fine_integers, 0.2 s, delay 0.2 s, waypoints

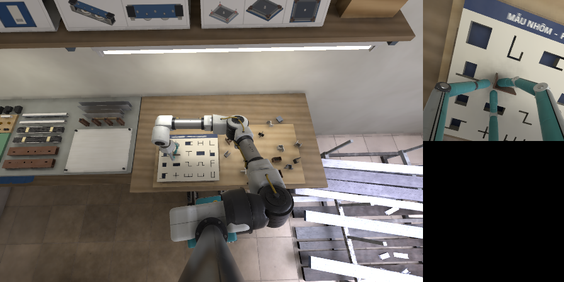R 389 179 893, 0 0 -100, -32 -95 0, 16, tips 0 -14 199, 13 8 199, -12 7 200. Base. Camera 34 -10 1974, 36 -5 -93, -14 -99 0
38938,17924,89330,-31003,5075,68,1560,0,-1382,19904,1313,761,19939,-1171,693,19981,0,0,0

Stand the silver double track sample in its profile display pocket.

38938,17924,90330,-30912,5166,16,1734,0,-1502,19901,1308,778,19937,-1289,772,19981,-40,-74,0
